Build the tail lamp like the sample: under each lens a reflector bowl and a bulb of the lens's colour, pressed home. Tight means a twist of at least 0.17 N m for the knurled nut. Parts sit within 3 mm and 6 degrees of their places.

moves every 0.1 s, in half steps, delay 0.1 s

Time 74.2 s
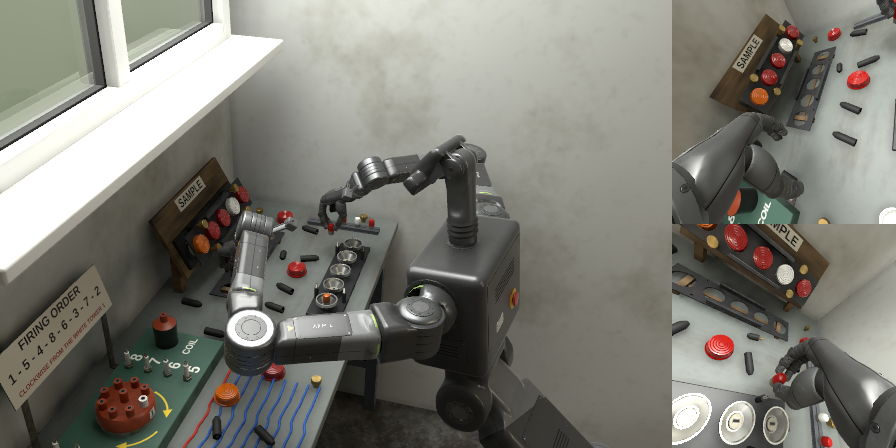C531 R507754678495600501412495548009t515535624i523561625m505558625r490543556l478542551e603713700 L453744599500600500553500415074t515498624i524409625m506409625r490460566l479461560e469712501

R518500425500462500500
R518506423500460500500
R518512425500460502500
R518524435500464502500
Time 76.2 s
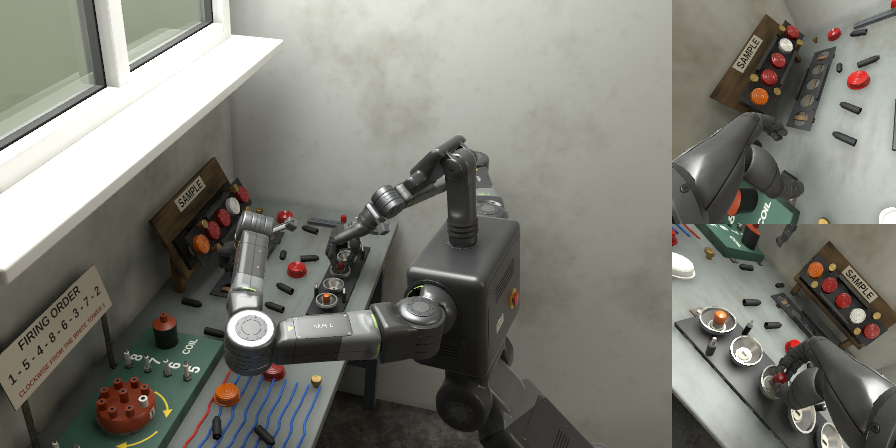C531 R513768652492600499400492500009t515535624i523561625m505558625r489543556l478542551e606719699 L453744599500600500553500415074t515498624i524409625m506409625r490460566l479461560e469712501

R502506498500510500500
R502508500500484500500
R502508500500468498500
R502508500500470498500
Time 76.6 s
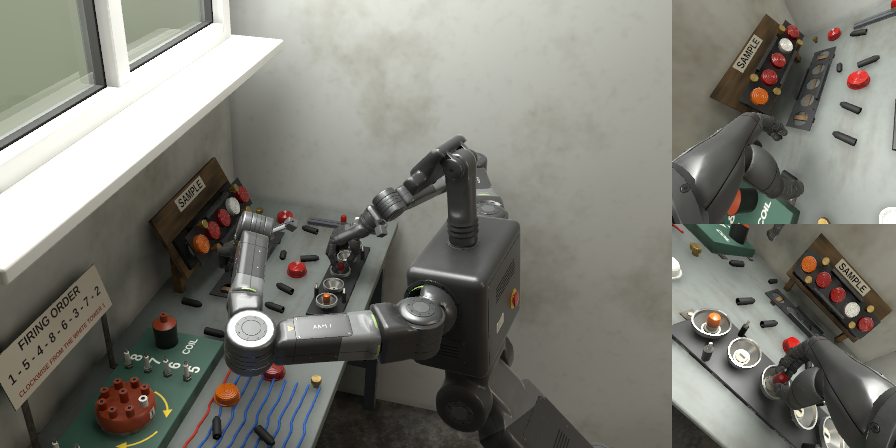C531 R513769651491600499400491502009t514535624i523561625m505558625r489543556l478542551e605719700 L453744599500600500553500415074t515498624i524409625m506409625r490460566l479461560e469712501

R502506500500490500500
R502506500500512500500
hold
hold
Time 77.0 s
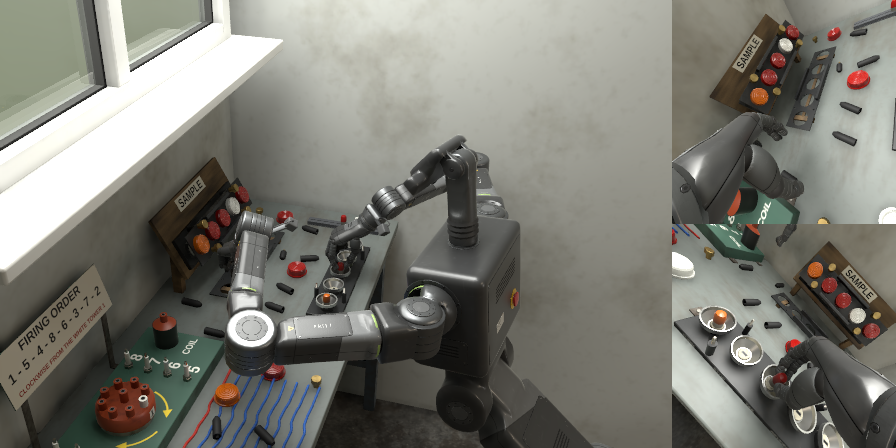C531 R513769652491600499400491498009t514535624i523561625m505558625r489543556l478542551e606719699 L453744599500600500553500415074t515498624i524409625m506409625r490460566l479461560e469713501

R502506498500502500500
hold
hold
hold
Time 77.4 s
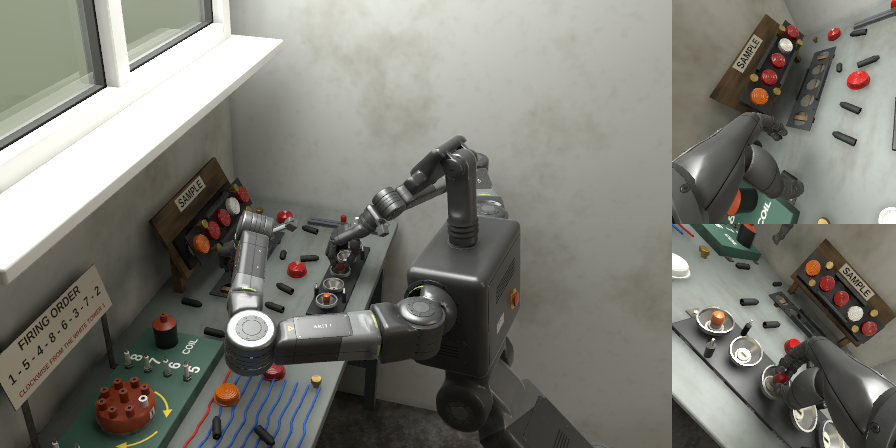C531 R513769652491600499400491500009t514535624i523561625m505558625r489543556l478542551e606719699 L453744599500600500553500415074t515498624i524409625m506409625r490460566l479461560e469713501

R502508500500500498500t502525489i498485494m500489494
R502510500t502526489m500488494
R504514500
R504518498i497485494
R504520498
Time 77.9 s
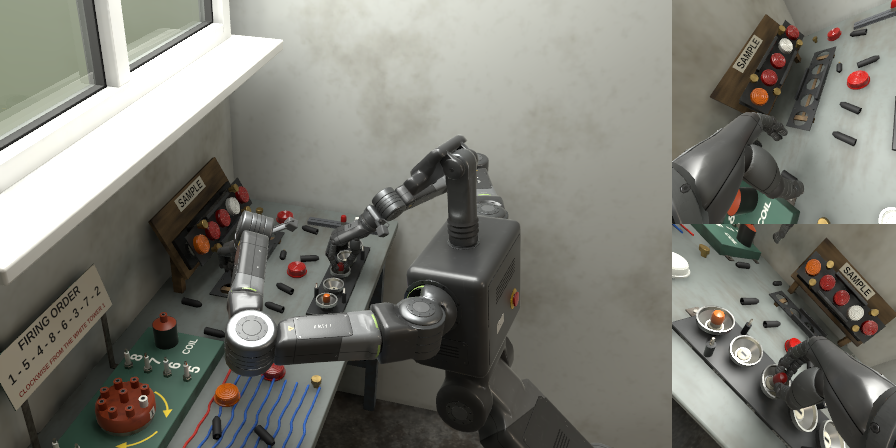C531 R513769652491600499400491500008t514535623i524560625m505558624r489543556l478542551e606720699 L453744599500600500553500415074t515498624i524409625m506409625r490460566l479461560e469712501

R504522500
R504522500t504527488i498487495m500487494
hold
R504514500
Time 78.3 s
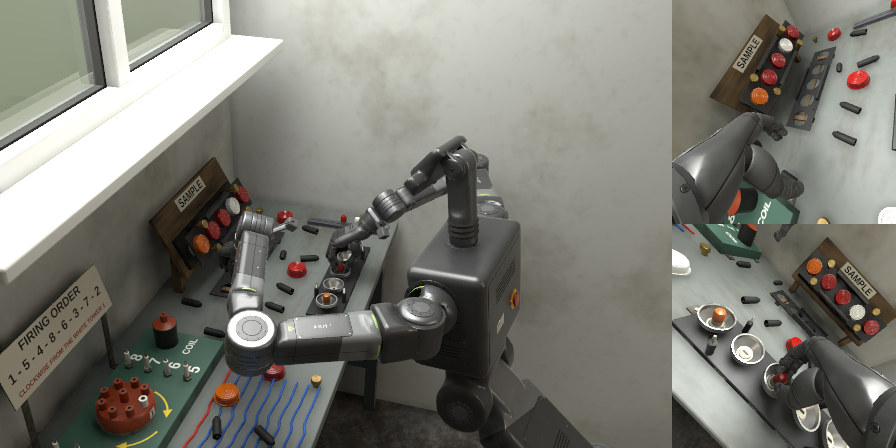C531 R514771651491600499400491500008t514536623i523561625m505558624r489543556l478542551e606720699 L453744599500600500553500415074t515498624i524409625m506409625r490460566l479461560e469713501

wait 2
R502510500
R502506500
R500502500
R500498500
